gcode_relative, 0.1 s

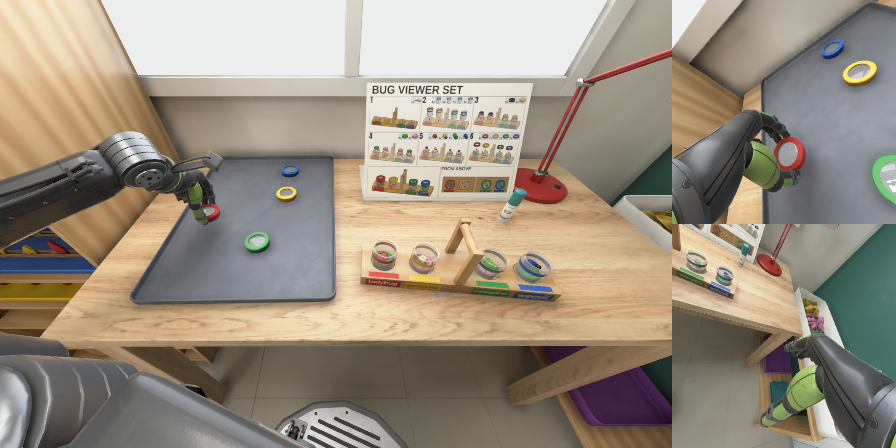R 194 -466 919, 0 0 -100, 99 -14 0, 96, tips 15 -12 123, 21 106 124, 4 106 125, -13 107 122, -28 104 102. L 401 468 802, 1 0 -100, -85 -53 -1, 49, tips 15 -13 124, 24 -77 125, 6 -77 125, -10 -40 63, -21 -39 57. Base. Head 20 45. Camera 95 28 1188, 67 24 -70, 34 -94 0

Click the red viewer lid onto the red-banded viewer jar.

T2 G91 G1 X1.5 Y-26.5 Z6.6 A0.1 B-0.1 C-3.7 S33.9
